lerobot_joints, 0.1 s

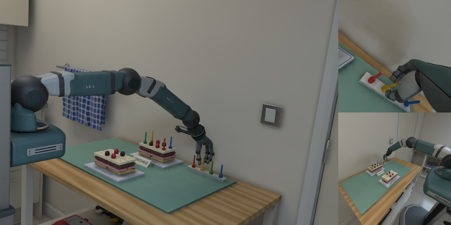R joints 13 76 45 21 -5, 818 -158 66, 0 -5 -100, 99 -15 0, 27, tips 15 26 124, 24 68 125, 6 68 125. Torso joints 721. Base. Camera -469 -996 572, 76 63 -19, 65 -75 10
{"j1.pos": 12.7, "j2.pos": 76.3, "j3.pos": 45.3, "j4.pos": 21.0, "j5.pos": -5.0, "grip.pos": 28, "thumb_x.pos": 15.2, "thumb_y.pos": 26.1, "thumb_z.pos": 124.4, "index_x.pos": 23.6, "index_y.pos": 68.0, "index_z.pos": 125.3, "middle_x.pos": 6.2, "middle_y.pos": 67.6, "middle_z.pos": 125.2, "t1.pos": 721.0, "forward.pos": 0.0, "left.pos": 0.0, "turn_left.pos": 0.0}

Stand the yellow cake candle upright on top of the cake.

{"j1.pos": 12.7, "j2.pos": 77.9, "j3.pos": 43.9, "j4.pos": 20.8, "j5.pos": -5.0, "grip.pos": 28, "thumb_x.pos": 15.0, "thumb_y.pos": 26.0, "thumb_z.pos": 124.4, "index_x.pos": 23.6, "index_y.pos": 67.9, "index_z.pos": 125.3, "middle_x.pos": 6.1, "middle_y.pos": 67.8, "middle_z.pos": 125.2, "t1.pos": 720.9, "forward.pos": 0.0, "left.pos": 0.0, "turn_left.pos": 0.0}
